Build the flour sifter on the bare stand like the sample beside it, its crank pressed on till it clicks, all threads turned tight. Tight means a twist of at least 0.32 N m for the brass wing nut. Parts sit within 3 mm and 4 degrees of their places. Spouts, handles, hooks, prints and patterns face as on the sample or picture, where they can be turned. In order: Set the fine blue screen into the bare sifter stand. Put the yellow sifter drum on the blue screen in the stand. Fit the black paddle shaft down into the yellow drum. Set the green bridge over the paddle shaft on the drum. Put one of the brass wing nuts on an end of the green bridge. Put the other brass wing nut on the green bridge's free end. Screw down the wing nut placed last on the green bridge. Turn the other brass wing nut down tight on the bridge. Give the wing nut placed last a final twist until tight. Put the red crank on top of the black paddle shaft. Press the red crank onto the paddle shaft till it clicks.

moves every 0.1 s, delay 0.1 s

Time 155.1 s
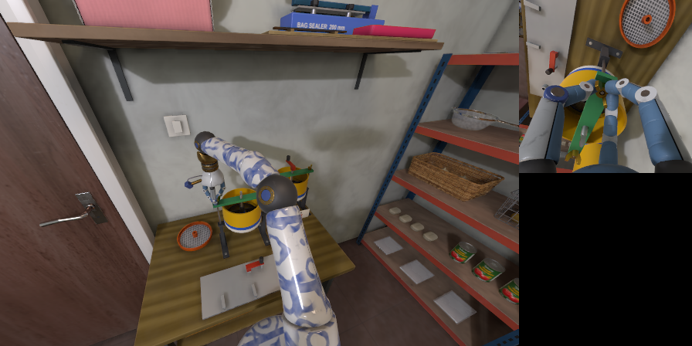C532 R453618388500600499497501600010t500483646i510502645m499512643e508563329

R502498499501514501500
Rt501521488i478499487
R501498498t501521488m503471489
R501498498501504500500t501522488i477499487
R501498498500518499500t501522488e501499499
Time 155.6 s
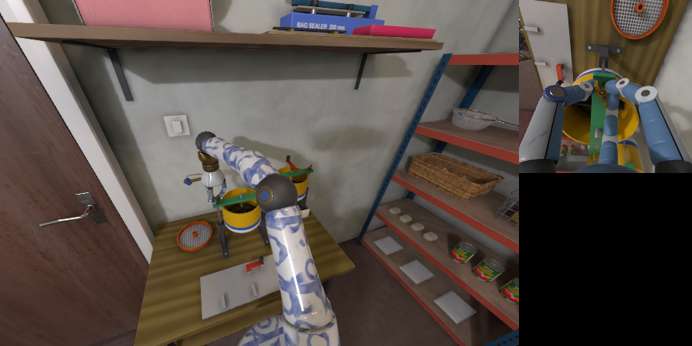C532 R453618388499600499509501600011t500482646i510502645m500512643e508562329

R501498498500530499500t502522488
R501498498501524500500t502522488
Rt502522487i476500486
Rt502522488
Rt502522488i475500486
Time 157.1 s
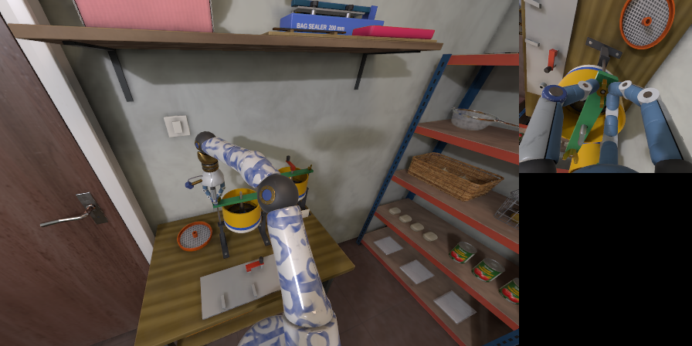C532 R453618388500600500479500598014t500481646i510508645m500512643e509563330

Rt500495500i507501500m491502501
Rt500489500i514506500m479505502
Rt500486500i517510501m477505503
Rt500491500i512508501m482503502
Rt500497500i506504501m490501502
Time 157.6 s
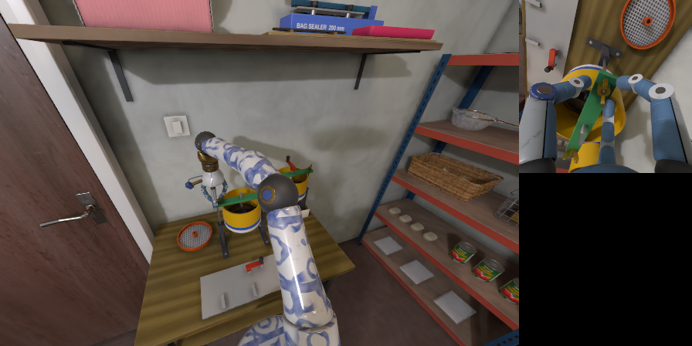C532 R453618388500600499479501598042t500468646i525514646m479516645e509563330

Rm495500501
hold
hold
R500488500
R501477499t500502500i498499500m502498500
R505474495t500503499i496498499m504497499
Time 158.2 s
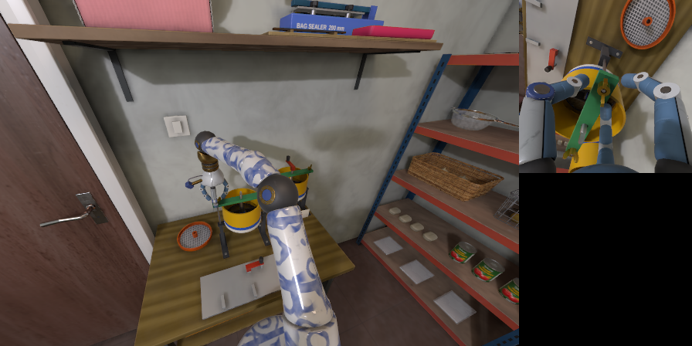C532 R453615388500600499479500598049t500467646i528516646m472517647e508563329

R510478489t500513496i483491494m517490494e510490492
R519486480t500501500i499500500m501499500
R528496471500500500500t500510497i488493495m512493495
R533509465t500496502i506504503m493504503
R534520463
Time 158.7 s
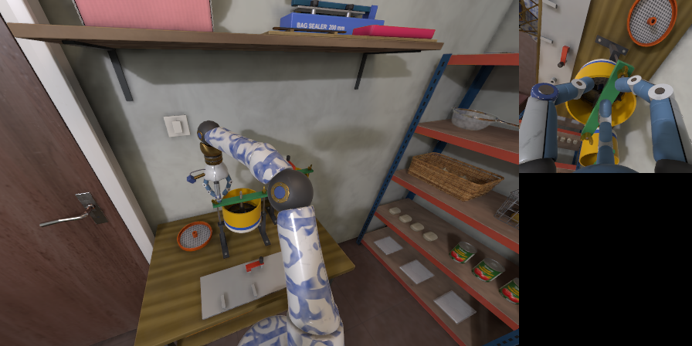C532 R460608380500600500479500598030t500475645i520511644m481511644e517554322

R533529465499498500500
R530534468499495500500
R527540472499489500500e516488475
R524545475500483500500e514493484
R520548479500478500500
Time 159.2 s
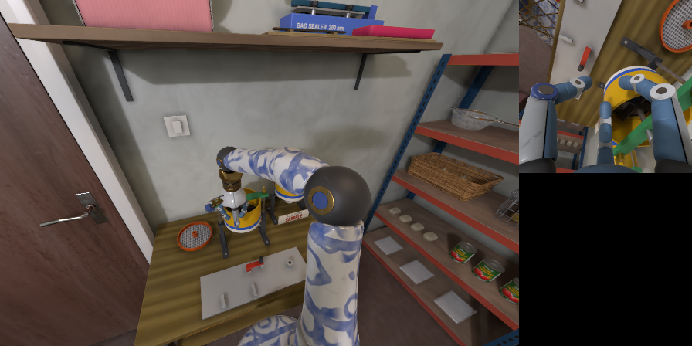C532 R478626362500600500468500595041t500472646i524515647m476514647e531541302

R516550482500476499500
R513553486500476499500
R510555490500477500500
R506554494500480500500
R503552496500484500500e505520534
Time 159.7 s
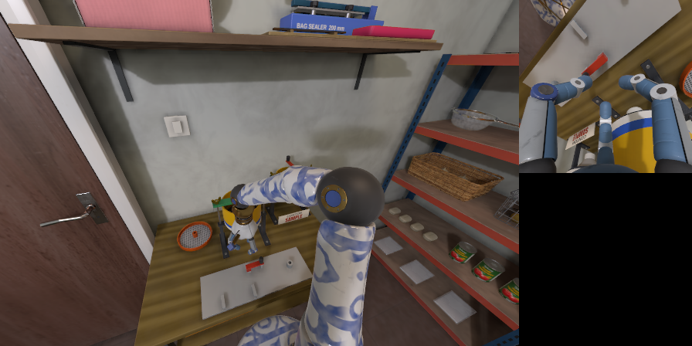C532 R485654354500600500432500574041t500472646i524515647m475514647e535546310

R501542498500491500500e502518528
R501530500500496500500
R501516500
hold
hold
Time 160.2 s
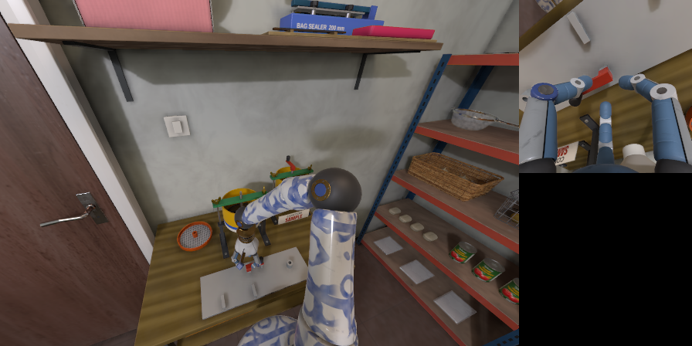C532 R486671353500600500424500565041t500472646i524515647m475514647e535552319

hold
hold
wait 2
R500499501
hold
hold
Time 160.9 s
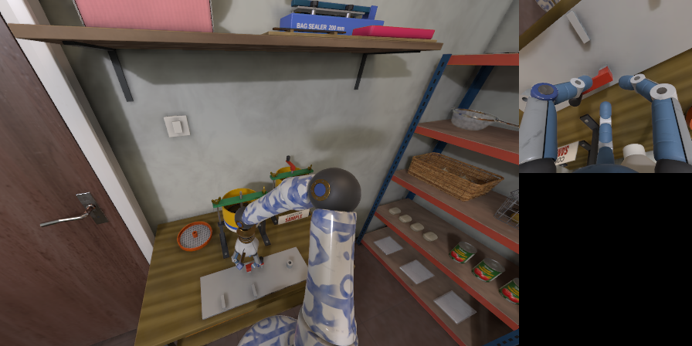C532 R486670353500600500424500565041t500472646i524515647m475514647e535552319

hold
R499510499
R499520499500501499500
R499522499
R499517500
R500512500
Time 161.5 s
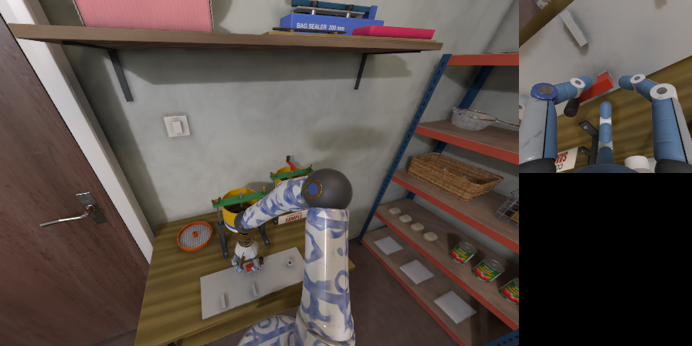C532 R486678353501600500424501565041t500472646i524515647m475514647e532555323

R500509500
R500505500
hold
hold
Rt500502500i498498500m503498500
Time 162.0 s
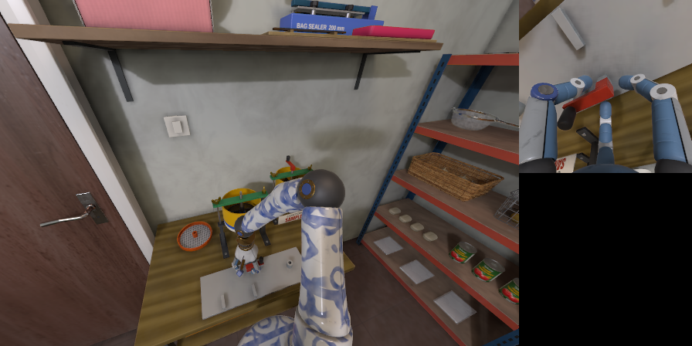C532 R486681353501600500424501565041t500472646i524515647m475514647e531557325

Rt500504500i496497500m504497500
Rm504497500
Rt500504500i496498500m505497500
Rt500504500i496498500m505498500
Rt500504500i496498500m505498500
Rt500504501i496497500m505497500
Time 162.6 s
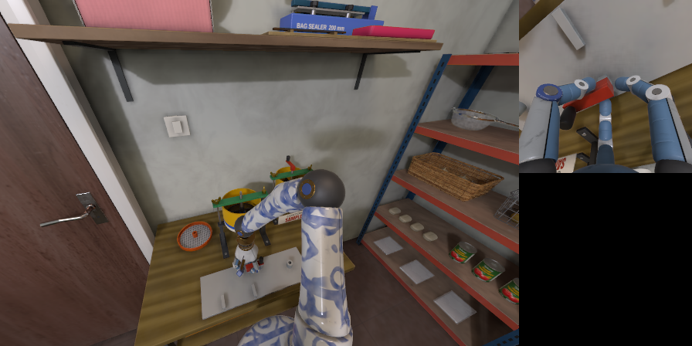C532 R486681353501600500424501566027t500478646i519511647m482510647e531557325

Rt500504501i496497500m505497500
Rt500499500i496497500m501499500
Rt500499499i495498500
Ri495498500
Rt500503499i498499499m504497498
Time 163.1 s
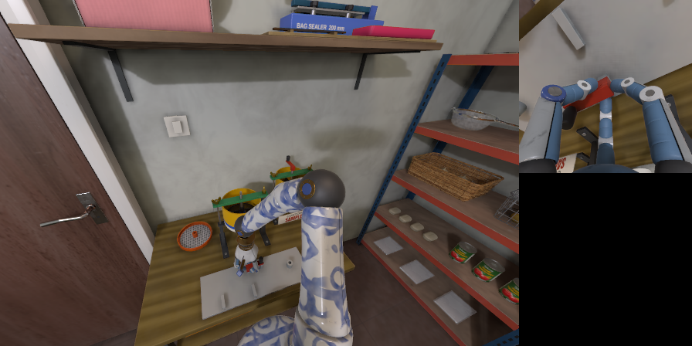C532 R486681353501600500424501566021t500479647i514508647m485509647e531556325

Rt500507498i494497496m509495496
Rt500509497i491495494m512493494
hold
hold
R500488500
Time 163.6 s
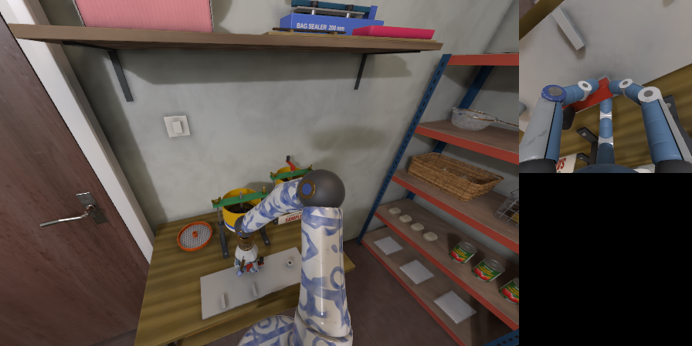C532 R486681353501600500424501566017t500481646i512507646m486509647e531557325

R501475499i492496496
R502464497
R502458496t500508497i491495496m511492494e511481472
R502450497t500510496i490495495m513491493e511480467
R502444500t500511495i489494494m514491492e507480465
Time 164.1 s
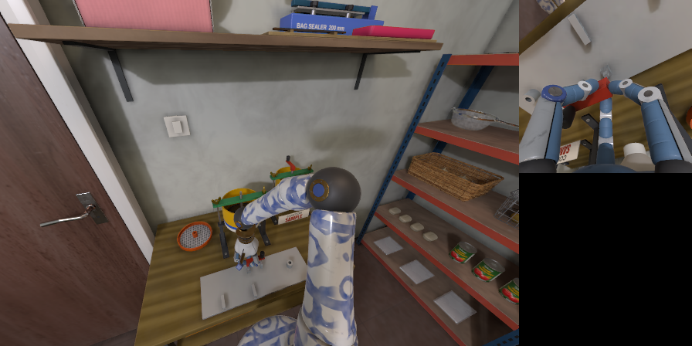C532 R486665352501600500425500566016t500481646i511506646m486509647e536547312

R500442504e503483467
R498442509499499500500e501487474
R497444514499494500500m513490492e501493484
R497445518500487500500e503498495
R496447523500475500500
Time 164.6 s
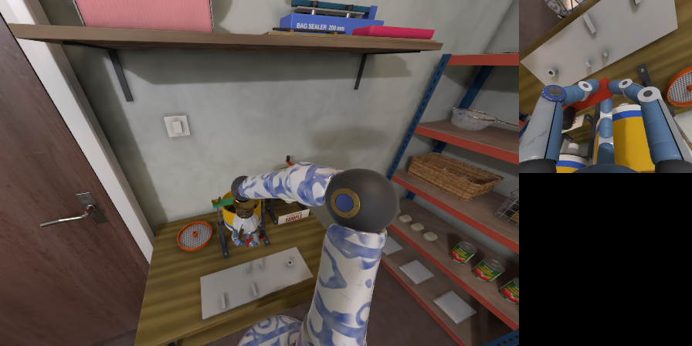C532 R486638355501600500422500563016t500482646i511506646m487509647e536542301

R494449528500464500500
R493453532500455500500
R492456535500451500500
R491460538500450500500
R490465542501451500500
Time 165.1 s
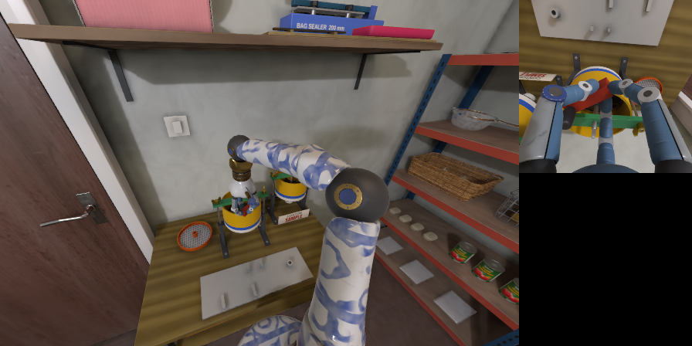C532 R483612370499600500400499502016t500481646i511506646m487509647e539547311

R488473546501454500500
R487483546501461500500
R488497538501472500500
R490507528501482500500i489495494
R495514516501491499500
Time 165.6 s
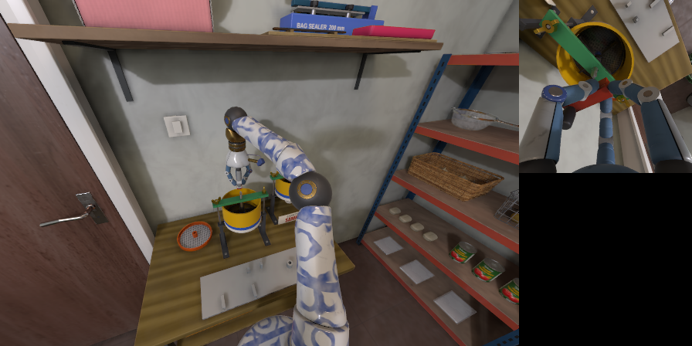C532 R476600393498600500427498432016t500481646i511506646m487509647e524565333

R498516507e502508506
R500511502t500509496i491497496m511491493
R501504500501500500500t500507497i493498497m509492495
hold
Ri494497497
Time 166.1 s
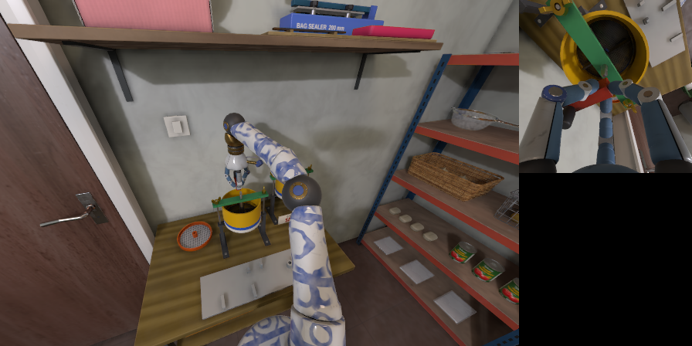C532 R475605396498600500430499428016t500481646i511507646m486509647e524567335

Rm510492494
R503501500501499501500
R506503499502499502500
R507504498503499501500
R504504498502500501500
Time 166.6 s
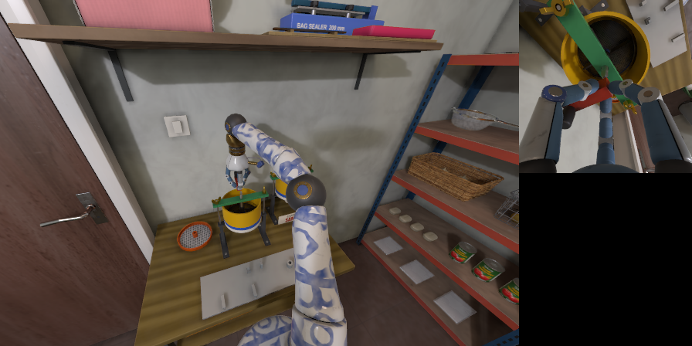C532 R476605396497600502431499427016t500481646i511507646m486509647e528566334

R501503499
R500503500
R501503500
R500504500
R500505500
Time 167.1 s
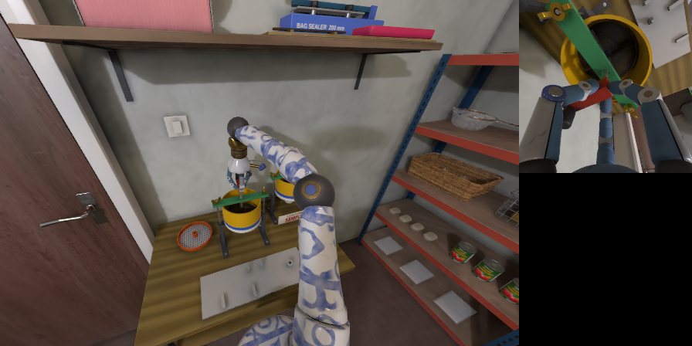C532 R477608395496600504431500428016t500481646i511507646m486509647e531565333

R500507500
R500508500
R500508500
R500505500
hold
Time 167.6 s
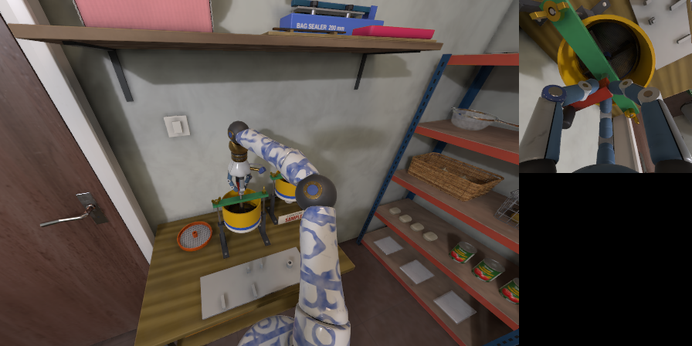C532 R477612395496600504431500427016t500481646i511507646m486509647e532565333

hold
Rt500506497i496498498m508494496
Rt500502499i498499499m503498498
Rt500499500i501500500m499500500
Rt500499500i501501500m499500500
Rt500498500i502501500m499501500
Rt500498500i502501500m498501500
Rt500494500i506504500m494503499
Ri508504500
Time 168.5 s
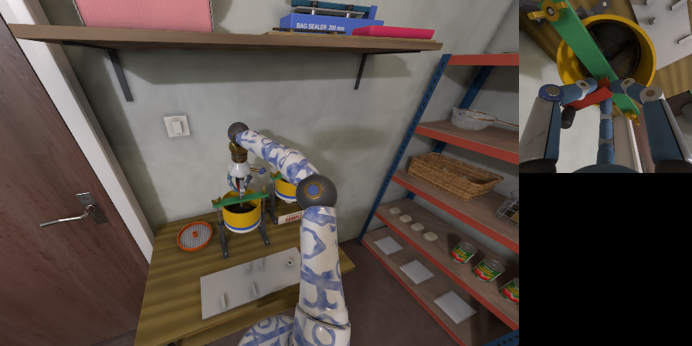C532 R477612395496600504431500428023t500478646i514508646m484510647e532565333

Rt500498500
hold
R500499500
R500494500
R500489500
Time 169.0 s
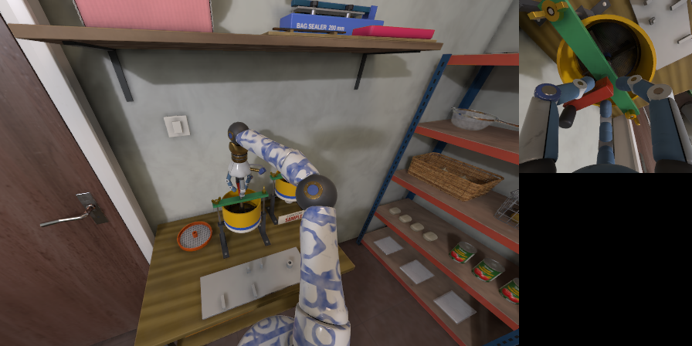C532 R477611395496600504431500428034t500475646i521512646m479513646e532565333

R500487501498500498500
R500488501496500496500
R499493501
hold
hold
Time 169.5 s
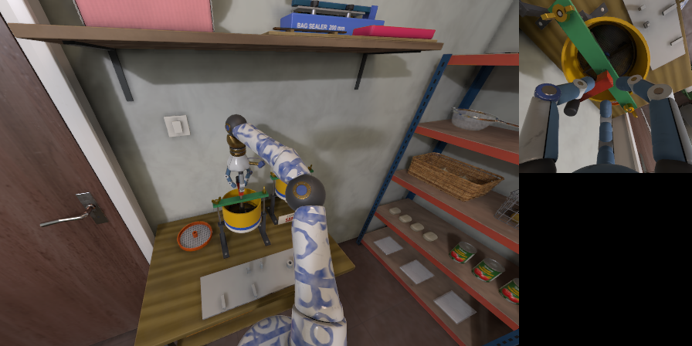C532 R477606396500600500431500428034t500475646i521512646m479513646e526566334

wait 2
R500500500
Rt500504500i497498500m503498500
R500501500
R500501500t500504500i497498500m503498500
R500501500t500504500i497498500m504498500
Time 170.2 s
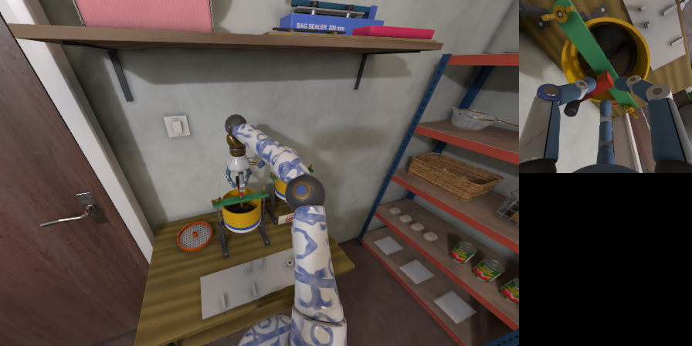C532 R477606396500600500431500428029t500478646i520511646m480512646e526566334

R500501500t500504500i497498500m503498500
R500501500t500504500i496498500m504498500
R500501500t500504500m504497500
R500501500t500504500i496498500
R500502500t500504500i496498500m504497500
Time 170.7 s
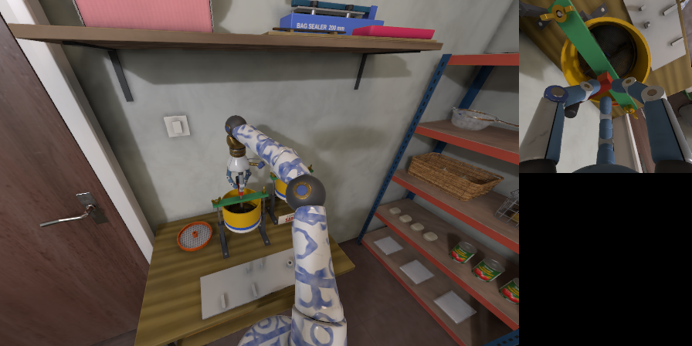C532 R477607396500600500431500428018t500484646i515508646m485509646e526566334

R500505500t500504500m504498500
R500507500t500504500i496498500m504498500
R501507500t500504500i496498500m504498500
R500510501t500503501i496498500m503498501
R500513501t500503501i500501500
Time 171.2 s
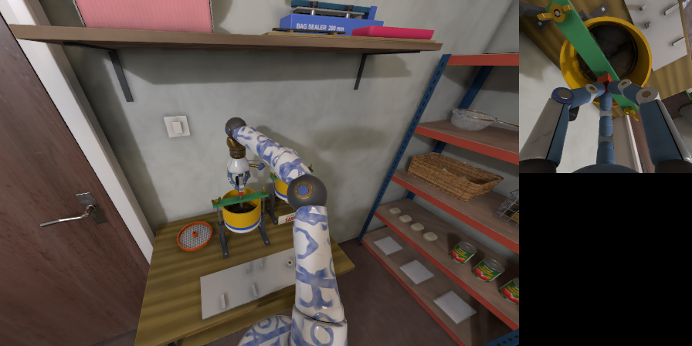C532 R477608396500600501431500428006t500490646i510506647m491506646e527566335

R500514501t500504500i500500499m504497500
R500514501t500505500
R500512501m504496500
R499507501
R499503500t500490500i502500500m493501500
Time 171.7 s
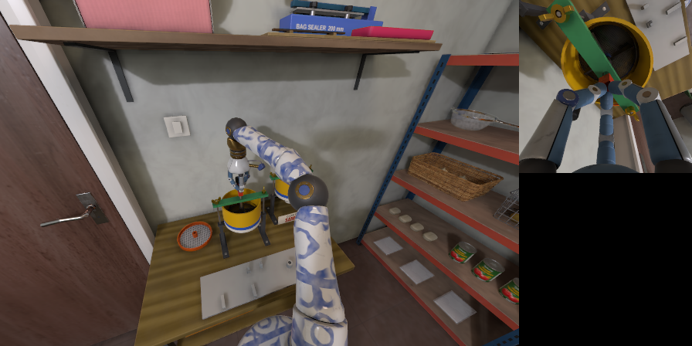C532 R477608396499600502431501428003t500494647i511507647m493506647e527566334

R500499499t500483499i507503500m486505499
R500496500t500477498i510505500m481509498
R500495500t500485499i508505500m487507499
R500497500t500497500m496503500
R500498500t500503501m501500501
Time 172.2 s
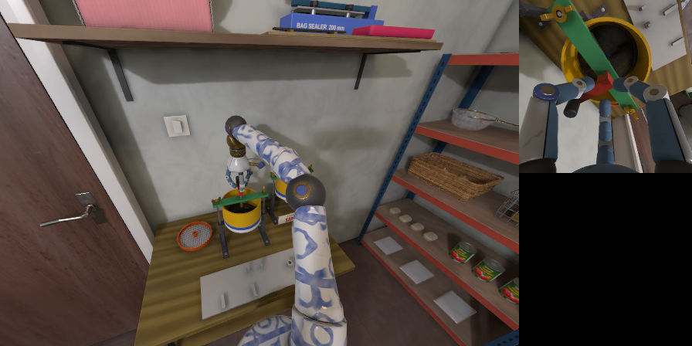C532 R477607396500600500431500428033t500473645i519510646m478512645e526566334

Rt500504501
hold
R500504500
R500509500e505504503
R501512500
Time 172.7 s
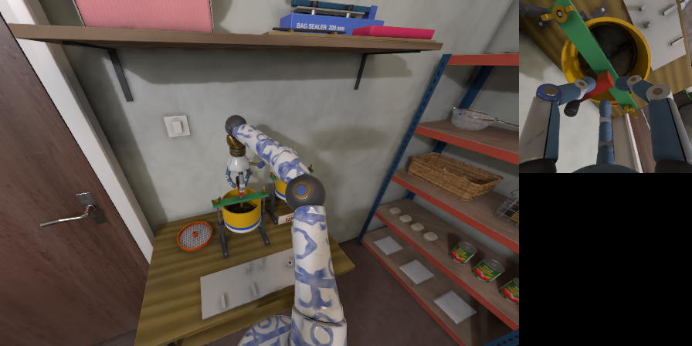C532 R477608396500600500431500428032t500476646i521512647m479512646e527566335

R501512501
R501508501t500505500i496498500m504498500
R500504500
R500501500t500505500i496498500
Rt500504500i496497500m504498500
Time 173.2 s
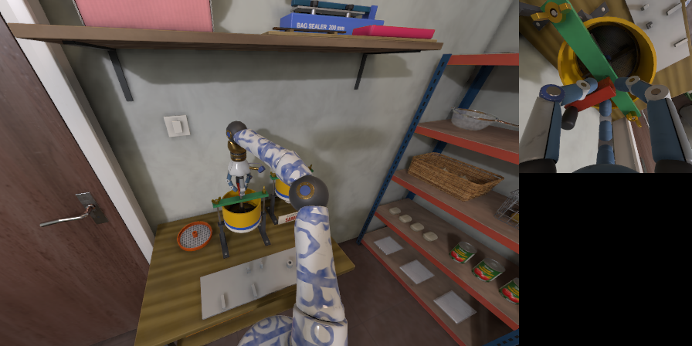C532 R477612396500600500431500428025t500480646i518510647m482510646e529567335

R500499500t500505498i493496497m507496497
Rt500516492i480488488m520488488
R500497500t500525485i470483477m530482477
R500494500t500522487i474485481m527484480
R500494499t500518489i480489486m522485484
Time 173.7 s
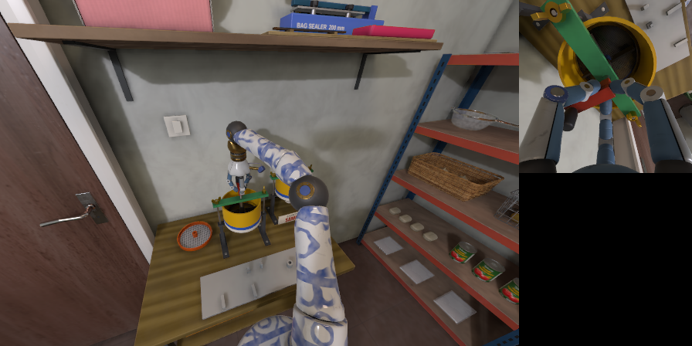C532 R477611396500600500431500428015t500484645i512507644m486510645e528567335

Rt500513493i487493492m515487490
R500499500i486493492
Rt500515493i485492491m516485489
Rt500516492i484492490m517485488
R501500499501499501500
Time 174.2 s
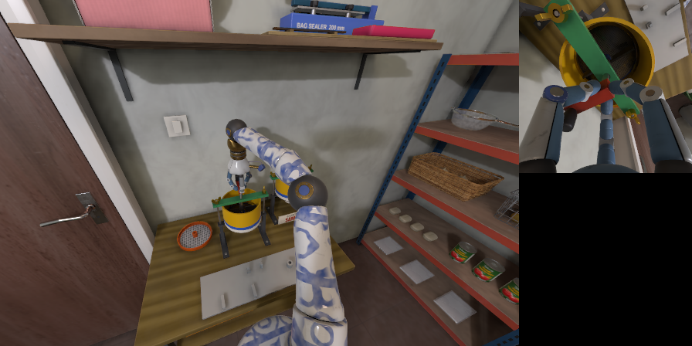C532 R477610396500600500431500428016t500483645i512507644m486510645e528567335

R501501498502499502500m517485488
R502502498502500503500
R501504499
R500504500t500517491i484492490m518484487
R500502500
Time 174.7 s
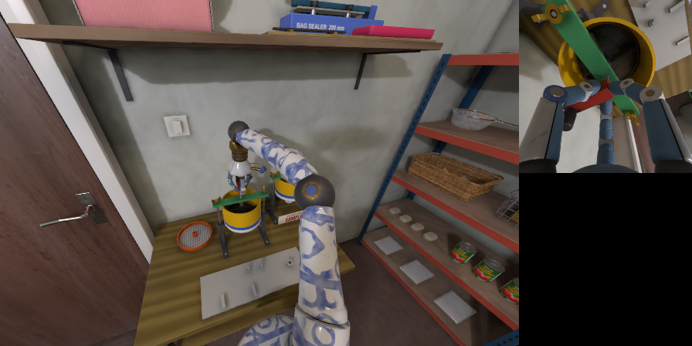C532 R478611396497600503431500427016t500483645i512507644m486509645e532566334

Rt500518490i483491489m519483486
Rt500519490m519482486
Ri482490489m519482485
Rt500510495i491495495m511490493
Rt500500499i501500500m501500500
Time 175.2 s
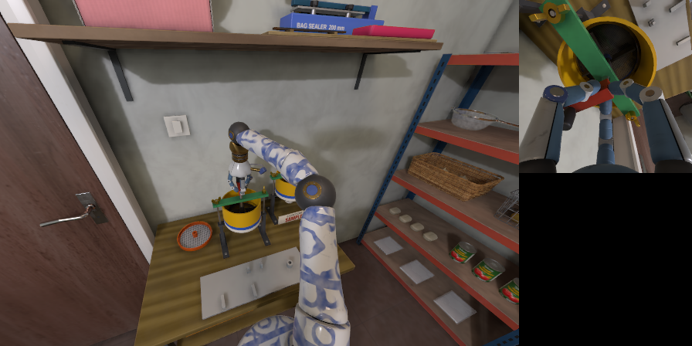C532 R478612396497600503431500427015t500483645i511507644m485509645e532566333

Rt500499500m500501500
Rt500499500i501501500m499501500
Rt500499500i501501500
Rt500498500i502501500m498501500
Rt500492500i509505501m492504500
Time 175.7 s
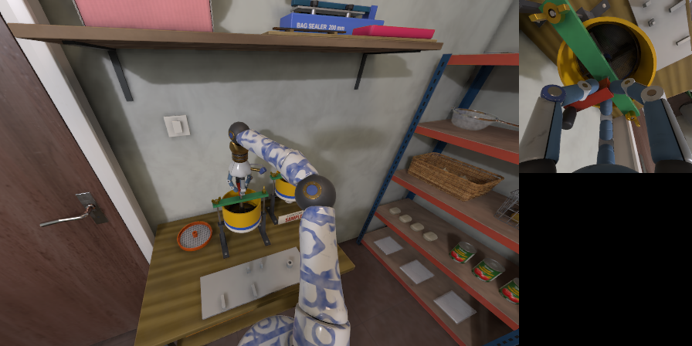C532 R478612396497600502431500427021t500481646i514508645m483511646e532566334

Rt500492500i509505501m492504500
Ri508505501m494502500
Rt500497501m497501501
hold
Ri501501501
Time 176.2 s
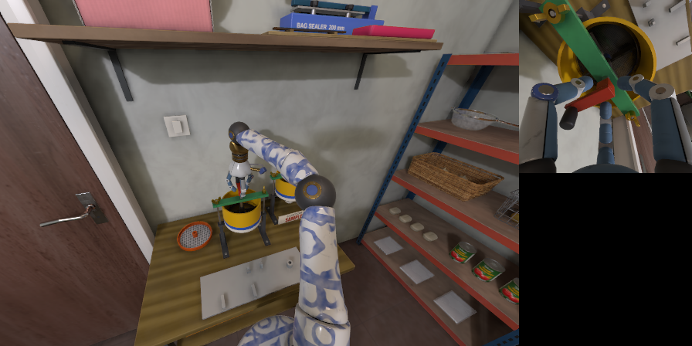C532 R478612396497600502431500427041t500471647i524514646m475515647e532566334

hold
hold
R500489500
R500478499
R500471499
R501470499502500501500
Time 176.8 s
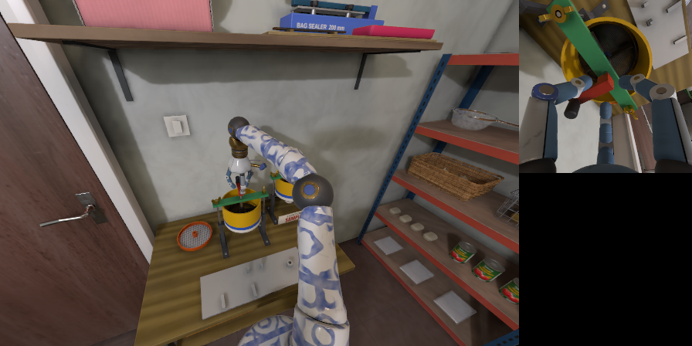C532 R478606396497600503432500427042t500471647i524514647m475515647e530565333

R502470496509500503500
R504472491519500506500e536471467
R507476484528501509500e554462445
R508481480532501511500e557462430
R508488476534501511500e558476431
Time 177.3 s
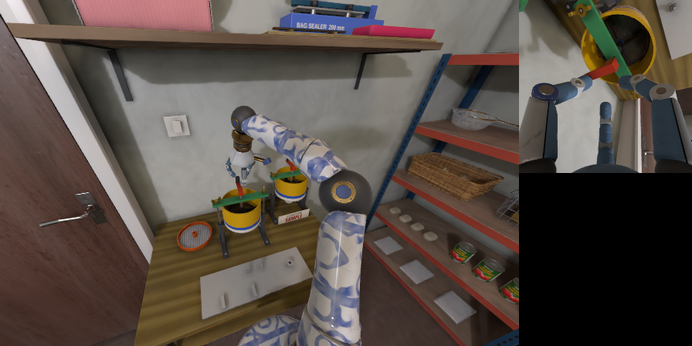C532 R480591391485591538430517431042t500471647i524514647m475515647e546550312

R509492473536500512500e560493436
R510493473533499512500e550500442
R508494475525499509500e532501451
R504497482515500505500
R502500491506500503500
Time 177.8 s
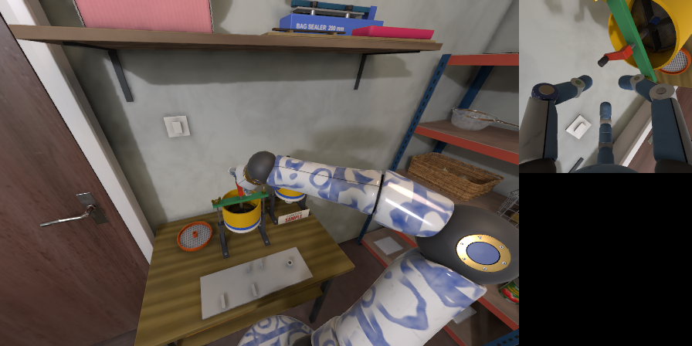C532 R483588380473560575425536444042t500471647i524514647m475515647e566547287

R501501498501500501500
R501500501
hold
hold
hold
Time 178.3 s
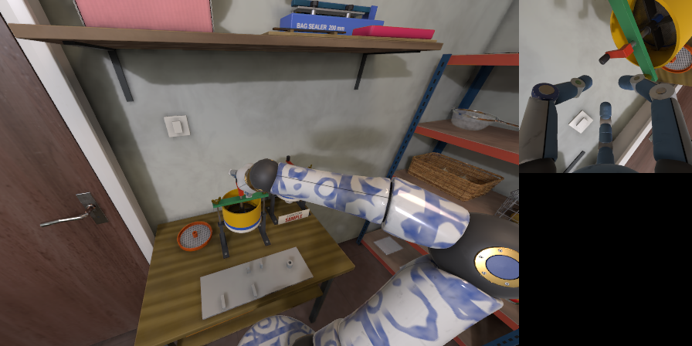C532 R484588379472558577425537445042t500471647i524514647m475515647e568548283

hold
hold
R500500500
hold
hold
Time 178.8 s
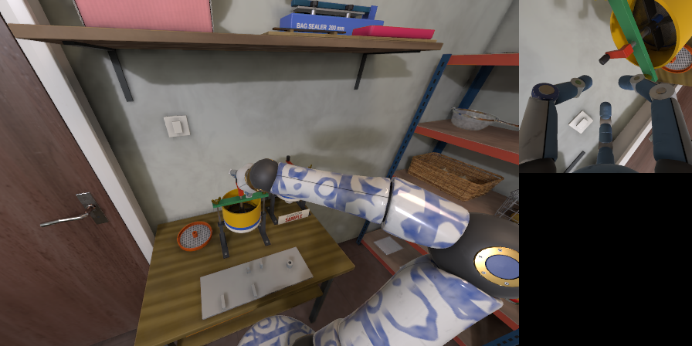C532 R484588379472558577425537445042t500471647i524514647m475515647e568548283

hold
hold
hold
hold
hold
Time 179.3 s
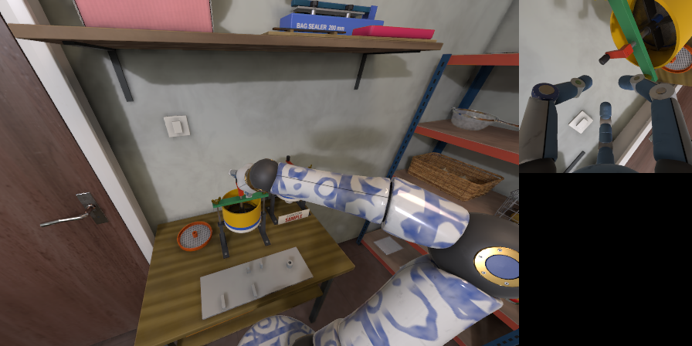C532 R484588379472558577425537445042t500471647i524514647m475515647e568548283

done
